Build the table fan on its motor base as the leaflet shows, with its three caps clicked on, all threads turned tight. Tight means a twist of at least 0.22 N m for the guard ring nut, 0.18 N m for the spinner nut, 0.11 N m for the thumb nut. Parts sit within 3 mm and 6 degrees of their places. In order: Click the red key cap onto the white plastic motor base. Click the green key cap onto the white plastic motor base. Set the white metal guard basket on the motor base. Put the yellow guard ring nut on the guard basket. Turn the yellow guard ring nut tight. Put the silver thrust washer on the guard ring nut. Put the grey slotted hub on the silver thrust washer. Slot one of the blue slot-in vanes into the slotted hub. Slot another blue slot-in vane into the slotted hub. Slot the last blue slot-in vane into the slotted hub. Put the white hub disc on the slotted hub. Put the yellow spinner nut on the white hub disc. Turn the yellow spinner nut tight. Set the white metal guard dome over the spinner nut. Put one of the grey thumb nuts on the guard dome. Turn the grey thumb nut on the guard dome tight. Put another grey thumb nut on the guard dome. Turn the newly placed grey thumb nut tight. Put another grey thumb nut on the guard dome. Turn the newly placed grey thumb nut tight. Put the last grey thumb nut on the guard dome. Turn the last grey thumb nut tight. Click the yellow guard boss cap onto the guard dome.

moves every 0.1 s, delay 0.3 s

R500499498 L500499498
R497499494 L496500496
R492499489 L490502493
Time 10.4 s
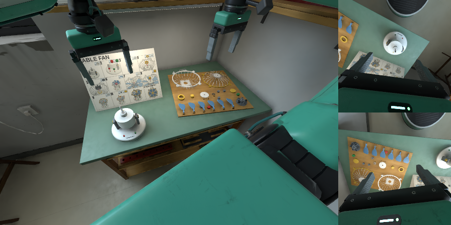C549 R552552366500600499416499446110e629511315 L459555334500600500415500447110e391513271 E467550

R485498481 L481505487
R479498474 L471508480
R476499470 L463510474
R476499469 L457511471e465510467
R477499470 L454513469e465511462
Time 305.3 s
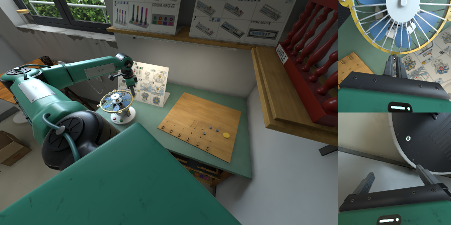C548 R531762153499600501492499600110e510621125 L445629406500600501450499587009e383561337 E546549

L501503499500559500500
L501503499500561500500
L501503499500562501500e500499500
L501503499500562501500
L501503499500561500500
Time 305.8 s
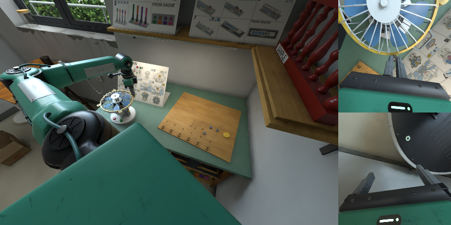C548 R531761153499600501492499600110e509621125 L445629406501600501512499599008e383560338 E546549

L500503499500561500500e500502499
L500503499500561500500
L500503499500561500500
L500503499500561500500e500500500
L500503499500561500500
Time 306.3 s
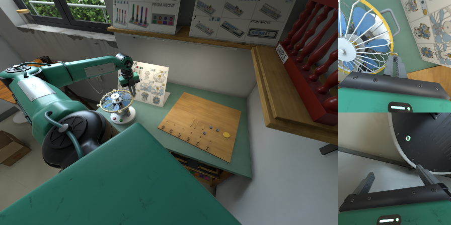C548 R531761153499600501492499600110e509621125 L445630407500600500595500532009e383561338 E546549

L501503500500561500500
L501502500500557500500e500499500
L502499500500537500500
L502496500500513500514
L502495500500498500500
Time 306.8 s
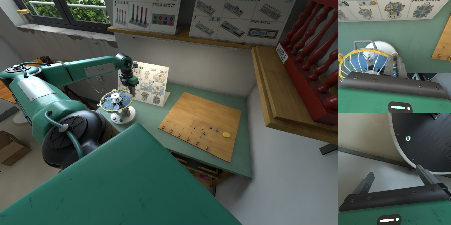C548 R531761153499600501492499600110e509621125 L444629406500600500571500429009e383560338 E546549

L501496499500493500500
L501498499500495500500
hold
hold
hold
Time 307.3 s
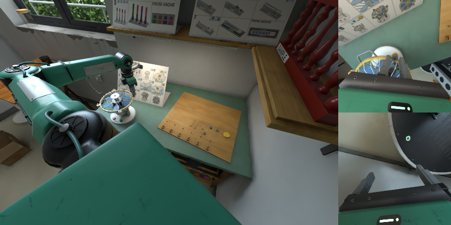C548 R531761153499600501492499600110e509621124 L445628406500600500559500420023e383560338 E546549

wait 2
L502501500
L504503501
L503505501
L501505500
L500503500
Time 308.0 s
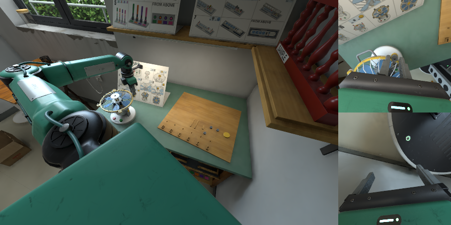C548 R531761153499600501492499600110e509621124 L445629407500600500560500420023e383560339 E546549

hold
L501499499
L501499499500500500477
hold
hold
hold
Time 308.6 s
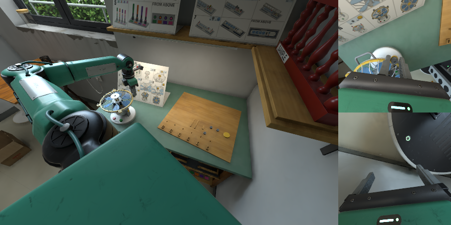C548 R531761153499600501492499600110e509621124 L446630407500600500560500420023e384559339 E546549

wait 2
L501499499500506500500
L501500499501512500500
L501500499500514500500
L501500499500515500500
L501500499500515500500
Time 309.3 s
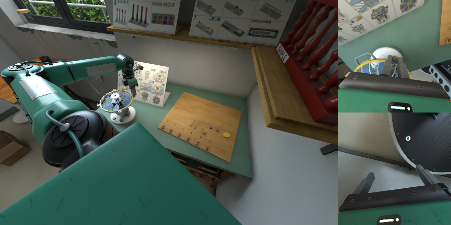C548 R531761153499600501492499600110e509621124 L446630407500600500555500417015e384559339 E546549

L501500499500515500500e500503499
L501500499500515500500
L501500499500514500500
L501500499500509500500
hold
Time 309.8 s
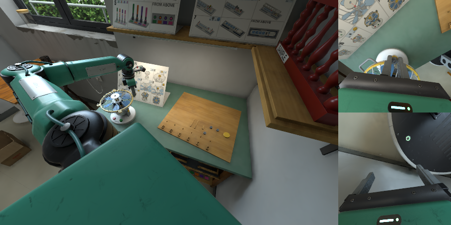C548 R531761153499600501492499600110e509621125 L446631407500600500531500405015e384560339 E546549

hold
L501499499
L501499499500501500510
L501499499500500500508
hold
hold
